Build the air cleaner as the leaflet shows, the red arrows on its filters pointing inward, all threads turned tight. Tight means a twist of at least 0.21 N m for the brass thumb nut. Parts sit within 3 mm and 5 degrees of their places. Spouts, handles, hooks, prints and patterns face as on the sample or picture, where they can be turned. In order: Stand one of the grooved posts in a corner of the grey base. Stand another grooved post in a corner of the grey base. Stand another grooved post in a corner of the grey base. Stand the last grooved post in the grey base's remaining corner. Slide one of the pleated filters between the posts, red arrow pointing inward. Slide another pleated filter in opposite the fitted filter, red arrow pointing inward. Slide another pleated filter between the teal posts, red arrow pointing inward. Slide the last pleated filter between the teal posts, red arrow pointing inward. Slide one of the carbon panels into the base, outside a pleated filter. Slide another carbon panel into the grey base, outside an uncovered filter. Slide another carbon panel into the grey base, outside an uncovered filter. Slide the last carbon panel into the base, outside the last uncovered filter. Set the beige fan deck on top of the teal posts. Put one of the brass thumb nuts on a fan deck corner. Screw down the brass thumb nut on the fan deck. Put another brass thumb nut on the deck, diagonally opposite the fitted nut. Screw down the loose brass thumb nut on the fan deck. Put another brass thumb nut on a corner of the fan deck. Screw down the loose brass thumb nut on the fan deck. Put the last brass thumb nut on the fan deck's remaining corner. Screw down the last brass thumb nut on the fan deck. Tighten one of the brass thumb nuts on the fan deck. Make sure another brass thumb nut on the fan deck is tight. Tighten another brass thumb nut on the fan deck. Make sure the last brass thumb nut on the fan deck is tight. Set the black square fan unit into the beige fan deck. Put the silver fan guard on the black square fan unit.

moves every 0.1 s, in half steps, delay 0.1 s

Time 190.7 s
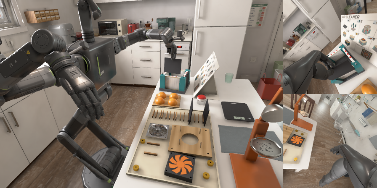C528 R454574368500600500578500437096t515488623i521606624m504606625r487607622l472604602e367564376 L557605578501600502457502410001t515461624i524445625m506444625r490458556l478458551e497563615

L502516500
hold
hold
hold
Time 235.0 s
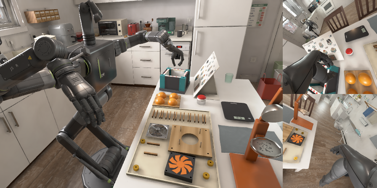C528 R455583368499600500577500437096t515488623i521606624m504606625r487607622l472604602e362563380 L559609548499600500402500481019t515470624i523437626m507436625r490460566l479461559e501572614

R502544498e493518519 L502544498500500502500e508568499
R502542498e493520519 L502542498e509564497
R502538498e495518519 L502540500e508560499
R502538500e494518521 L502540500e508562499
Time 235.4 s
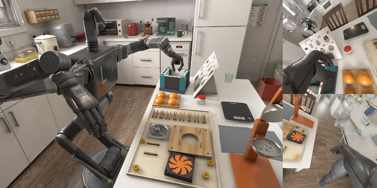C528 R455592367499600500578500437096t515488623i521606624m504606625r487607622l472604602e361567384 L559618548499600500402499481019t515470624i523437626m507436625r490460566l479461559e502585613

R500536502e494518523 L500536500e509566497
R498524502e494516525 L500524500500500498500e511562496
Re496506522 L500508500e507546493
L500498500
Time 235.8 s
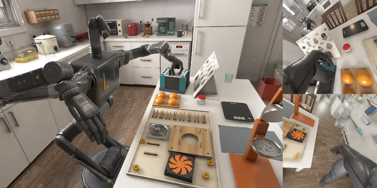C528 R455598368500600500578500437096t515488623i521606624m504606625r487607622l472604602e360570389 L559623548500600500402500481019t515470624i523437626m507436625r490460566l479461559e504598612

hold
hold
hold
L503500496500502500500i500499500
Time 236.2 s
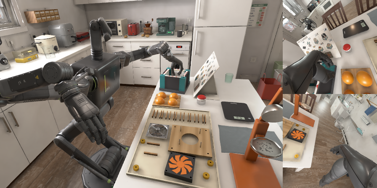C528 R454597368500600500578500437096t515488623i521606624m504606625r487607622l472604602e360569389 L559623548500600500402500481019t515470624i523437626m507436625r490460566l479461559e504598612

L504488478500506500500t500506500i500494500m500494500
L503478458500512500500t500511500i500488500m500489500
L503484436500522500500t500516500i500484500m500484500
L502498427500534500500t500517500i500483500m500483500
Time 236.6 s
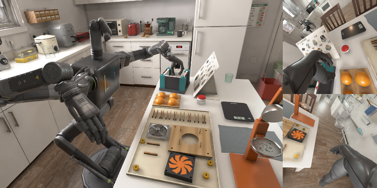C528 R454597368500600500578500437096t515488623i521606624m504606625r487607622l472604602e360569389 L559620540500600500401500490040t515480625i523425626m507425625r490460566l479461559e510599608

L504510428500540500500t500518500i500483500m500483500
L503514434500542500500
L503516438500540502500
L503516438500540502500
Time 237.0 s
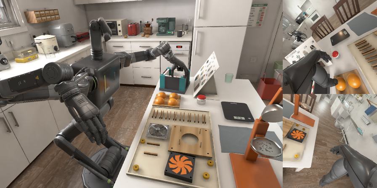C528 R455597368500600500578500437096t515488623i521606624m504606625r487607622l472604602e360569389 L559622526500600501402499518074t515498625i523409626m507409625r490460566l479461559e515602602

L503518436498542500500
L503520436498542500500
L501520435498542500500
L503520436500542500500
